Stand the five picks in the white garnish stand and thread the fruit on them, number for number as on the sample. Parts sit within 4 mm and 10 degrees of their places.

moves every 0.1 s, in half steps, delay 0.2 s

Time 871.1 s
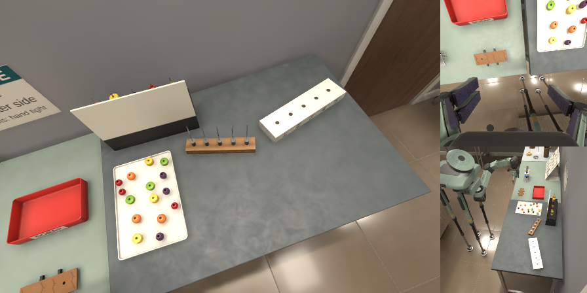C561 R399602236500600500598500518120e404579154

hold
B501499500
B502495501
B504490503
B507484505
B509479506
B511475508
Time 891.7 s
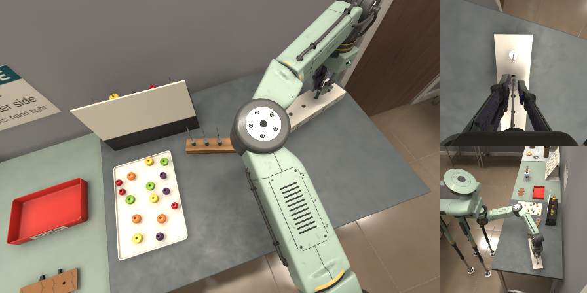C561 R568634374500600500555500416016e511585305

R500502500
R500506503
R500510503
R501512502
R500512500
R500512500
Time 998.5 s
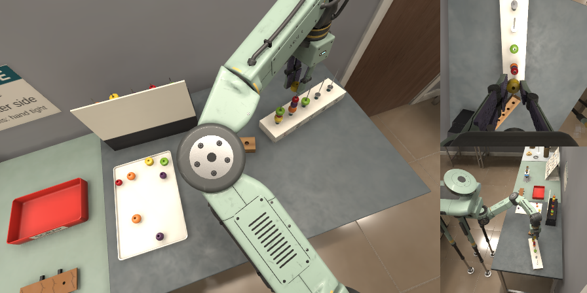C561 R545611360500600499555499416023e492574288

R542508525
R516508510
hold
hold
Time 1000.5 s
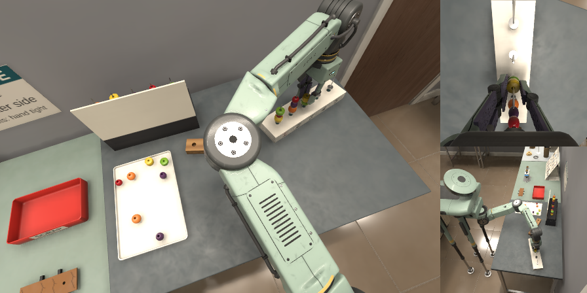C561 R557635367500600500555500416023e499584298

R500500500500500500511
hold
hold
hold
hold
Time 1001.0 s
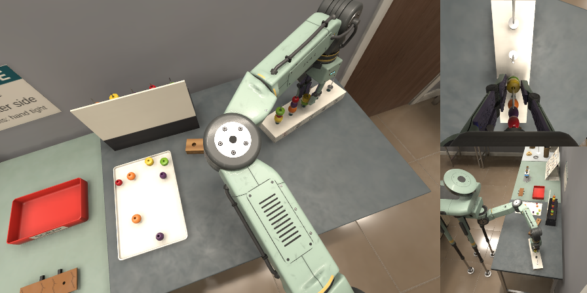C561 R557635367500600500555500416031e499584298

hold
R500492500
R500474500
R492450496
R474424488500504500500e495462481
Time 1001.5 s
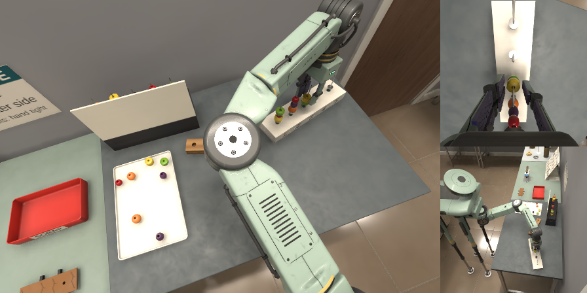C561 R557634367500600500555500416034e499584298

R448420475500506500500e476458465
R424436462500506500500e453470450
R408466455500508500500e437488443
R398484452498508501500e431496435
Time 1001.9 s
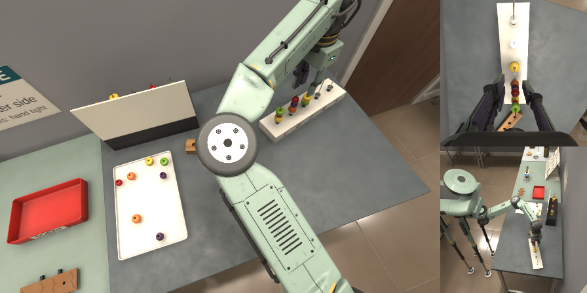C561 R550619363500600500552500415034e497578294

R397498451498508501500e431504433
R397508451500508500500e434512430
R397516451500510500500e437520430
R395518449497510500500e441522429
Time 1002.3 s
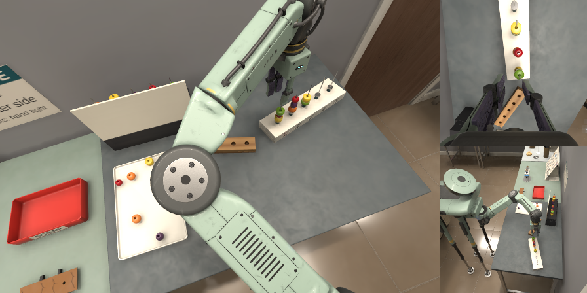C561 R529616353500600501547501412034e483576281

R398522450497510500500e448522429
R398526450498510501500e453524428
R399528451498510501500e458528431
R397528451498510501500e461528428
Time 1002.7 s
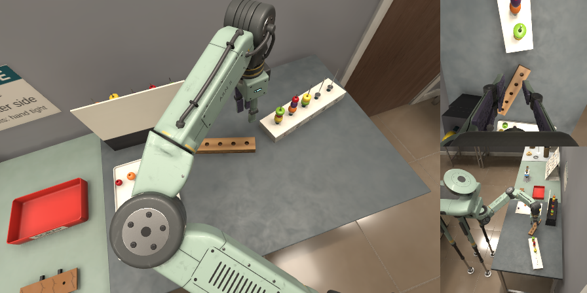C561 R507620343501600501541500409034e470581265

R401528453500510500500e468528430
R399530451500510500500e472526429
R399530451498510501500e483502426
R399530451498508501500e488496429
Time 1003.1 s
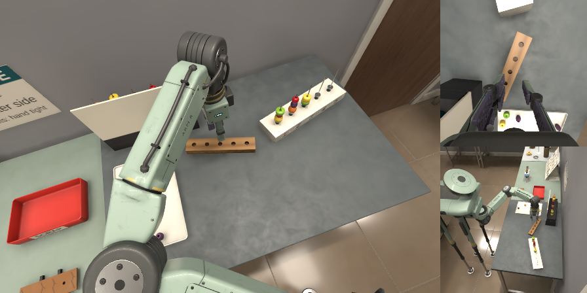C561 R486626332500600501534500406034e462587250

R399528451500508500500e489506434
R399530451500508500500e488522442
R398532452498508501500e491524448
R405532454498506501500e493524454
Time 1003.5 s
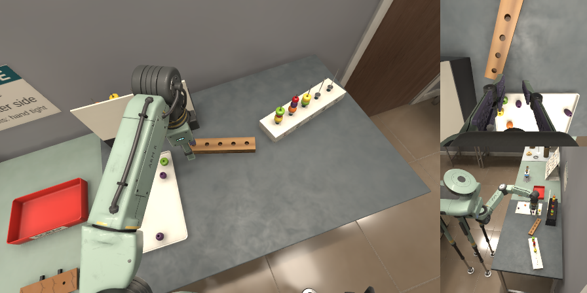C561 R465632322501600500528500404034e459589235

R422528463501504502500
R447524474501504502500
R470518486
hold
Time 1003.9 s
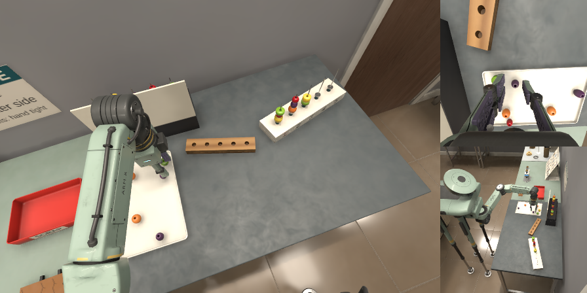C561 R447639313500600500524500403034e457594225

hold
R500500500
hold
R500500500
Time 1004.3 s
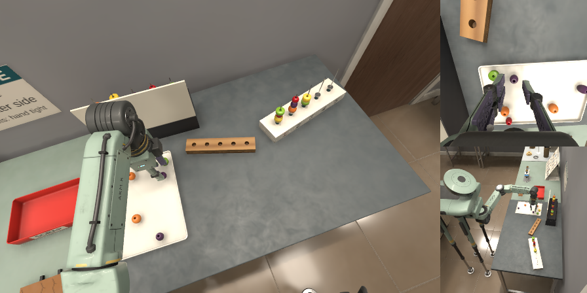C561 R444640312500600500523500403034e456596224

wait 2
R499510498
R499522498
R499534498
R500538500
R500532500e499508498
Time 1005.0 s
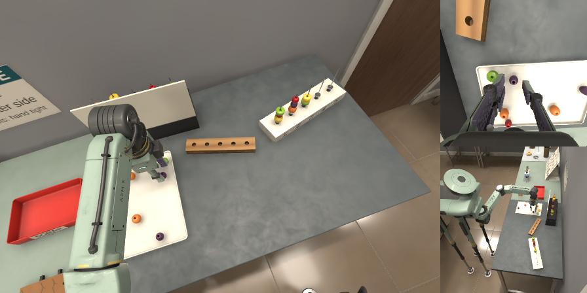C561 R444643312500600500523500403034e456597223

R500522500e499506498
R500510500e500500500
Re500502500
hold
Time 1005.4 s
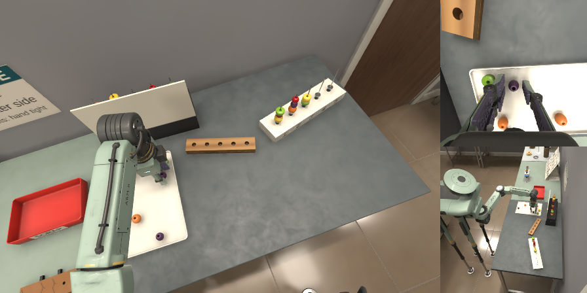C561 R444649312500600500523500403034e456600223

R500500500
R500500500500500500481
hold
hold
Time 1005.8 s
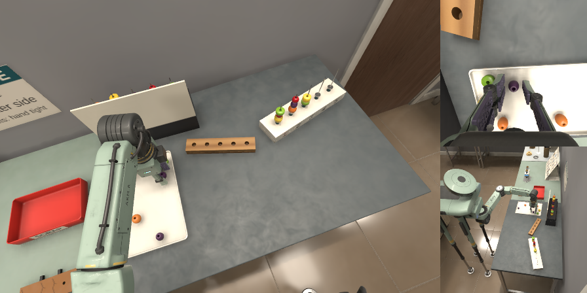C561 R444650312500600500523500403034e456600223

hold
hold
hold
R500498500
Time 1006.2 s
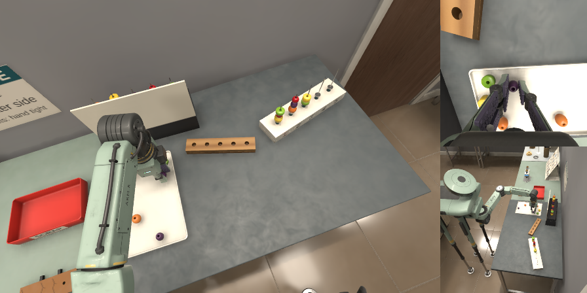C561 R444650312500600500523500403018e456600223

R500488500
R505476503
R529468513500498500500
R553466526500496500500e504476523
R575464537500494500500e505470535
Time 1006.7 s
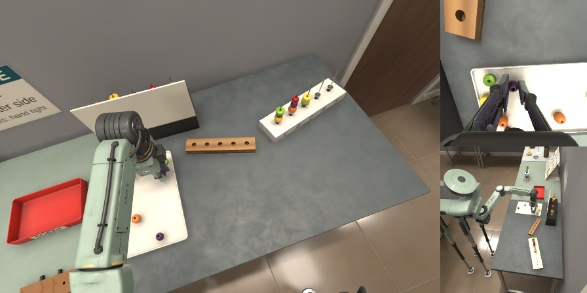C561 R444647312500600500523500403018e456599223

R591462544500494500500e506474545
R595464546500492500500e508474553
R599464547499492498500e512472558
R598464549499492498500e516470562
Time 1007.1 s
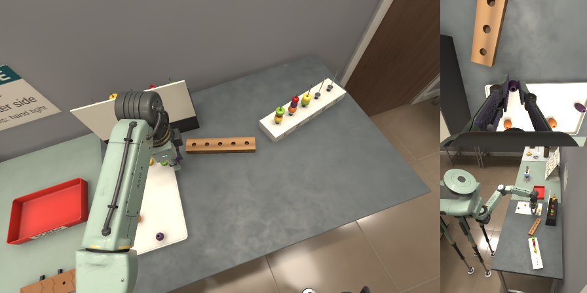C561 R459640319500600500527501404018e457594230

R597466547500492500500e518470563
R597466547500490500500e521470563
R598466546502490499500e525474568
R599466547502490499500e529472567
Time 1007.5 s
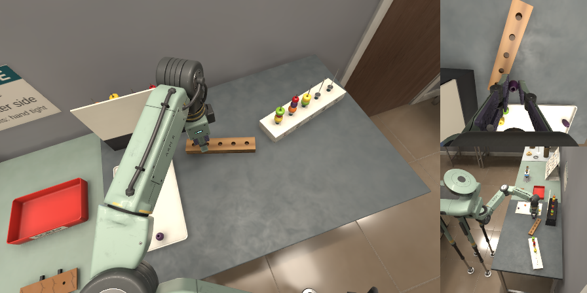C561 R479632329499600500532500405018e460587243

R597468547500490500500e536468569
R598466549500490500500e542470572
R598466549502490499500e545474572
R598468549502490499500e549476568
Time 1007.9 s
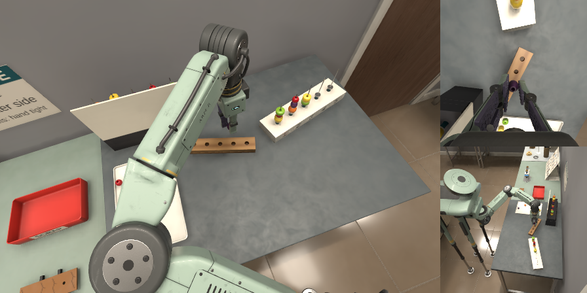C561 R500625339499600500539500408018e466581257

R599468547502490499500e556474570
R599470547500490500500e562476571
R597470547500490500500e566478567
R601470549502492499500e572480565
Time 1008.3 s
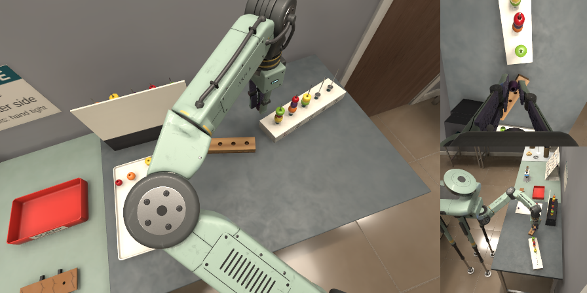C561 R521618349500600500546500411018e477575272

R602472548502492499500e577486564
R599476547502492499500e580490561
R592484545502494499500e577494555
R567496533502496499500
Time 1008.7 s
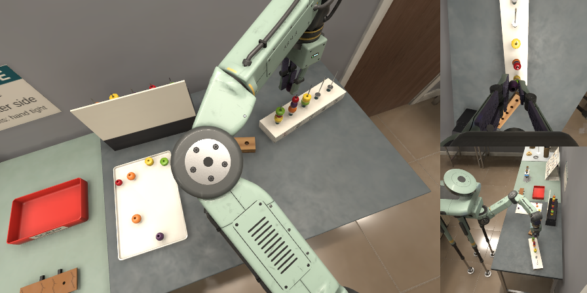C561 R542612359500600500552500414018e492571287

R539508519
R516510510
R505504503501500502500
hold
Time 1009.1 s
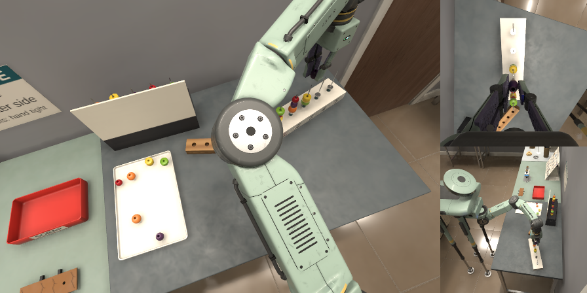C561 R556610366500600499555499416018e505571295

hold
hold
hold
R500512500
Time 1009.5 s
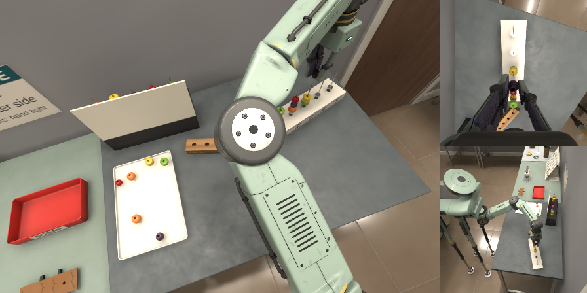C561 R557611367499600500555500416018e505571296

R499526498
R499536498
R500540500e489512499
R500546500e487516500
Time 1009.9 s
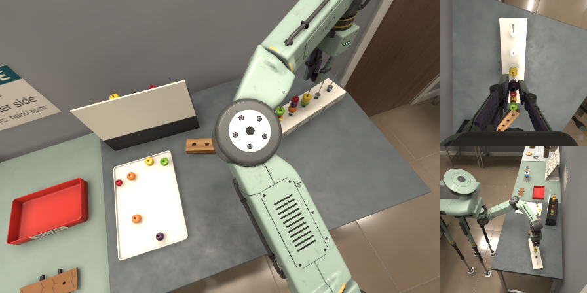C561 R557614366499600500555500416018e504572296

R500548500e487518500
R500544500e488518502
R500540500e491514502
R500530500
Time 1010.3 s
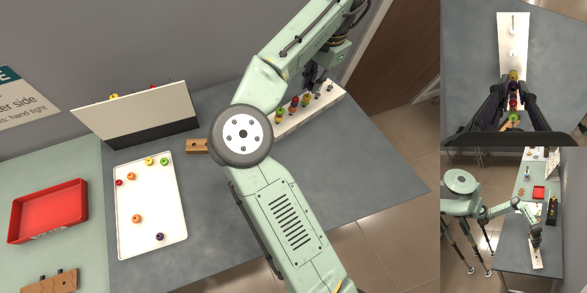C561 R557624366499600500555500416018e502576296

R500520500
R500510500
hold
hold
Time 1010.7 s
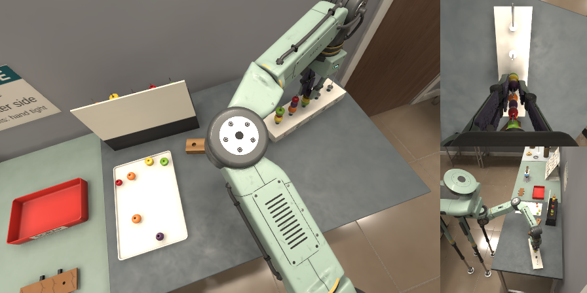C561 R557630366500600500555500416018e501578297

hold
R500500500500500500516
hold
hold
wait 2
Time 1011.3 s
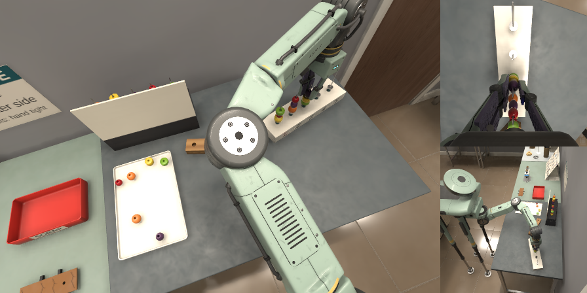C561 R557630366500600500555500416021e500579297

hold
R500492500
R500476500
R490456491500496500500
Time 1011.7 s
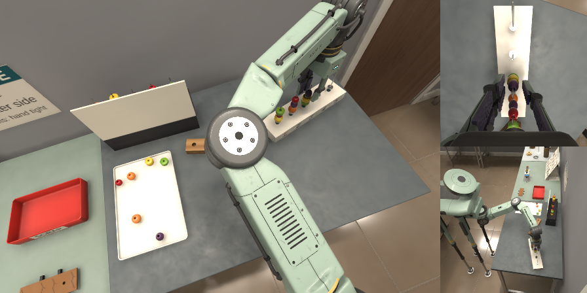C561 R557630366500600500555500416034e500579297

R473440473500492500500
R450444456500486500500
R432460440499484498500e434496446
R418476430499482498500
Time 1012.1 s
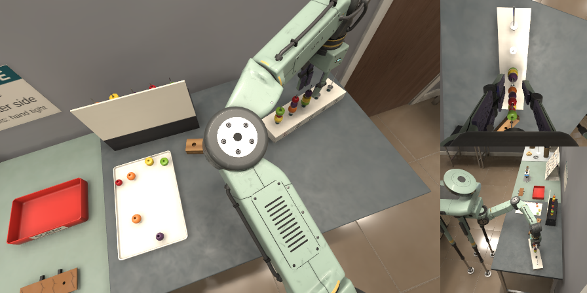C561 R555622364499600500557500418034e499575294

R414490425500480500500
R415496423498478501500e428496417
R415502423497478500500e434498412
R416506424497476500500e440502409
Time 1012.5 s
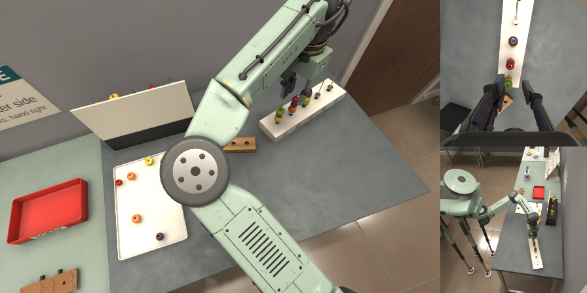C561 R539616351500600501567501426034e484574281

R415510423497476500500e445506406
R415512423497474500500e449508402
R414514425497474500500e456510401
R414516425500474500500e462514399
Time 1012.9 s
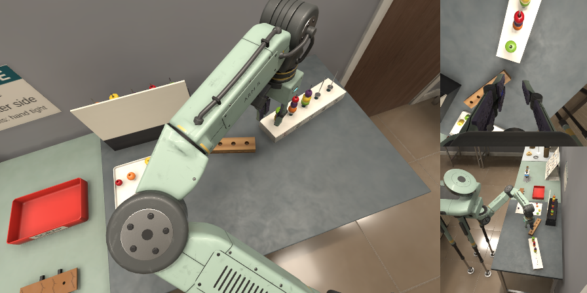C561 R522617335500600501578501438034e471575261

R417516426500474500500e469518401
R417518426497474500500e475520401
R416518427497474500500e483518402
R419520427498474501500e495506397
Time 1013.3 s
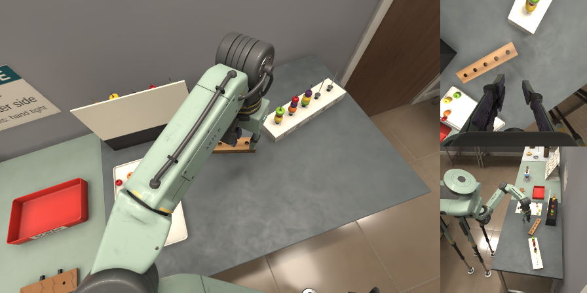C561 R504620319500600501589501454034e463578240

R416520424498474501500e503504394
R417518426500476500500e506512404
R419520427499476498500e505524410
R419522427497478500500e511522416
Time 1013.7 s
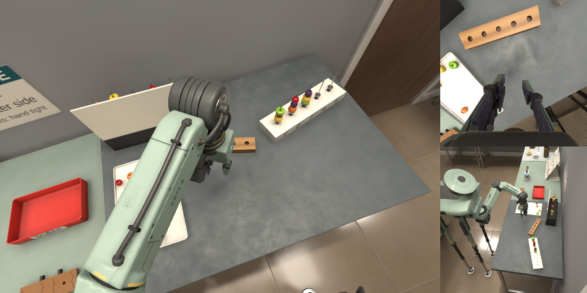C561 R487624303500600501596500472034e461580218

R419524427498478501500e514524420
R417526426498478501500e517526423
R419528427500480500500e518530428
R422532432498482501500e518528438
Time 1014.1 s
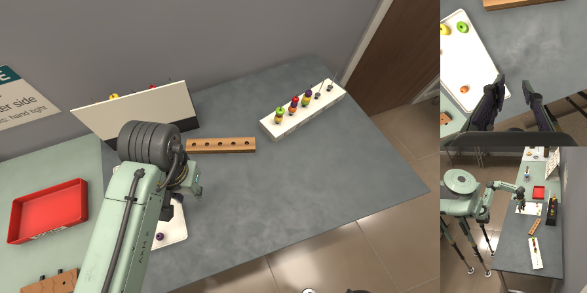C561 R469628288500600500599500488034e463585199

R425538435498484501500e518528446
R441538448498488501500
R465536467498492501500
R486526486
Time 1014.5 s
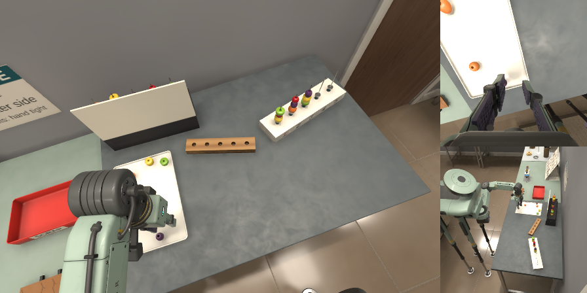C561 R453635273501600500600499502034e467592185

R495512497501498502500
hold
hold
hold
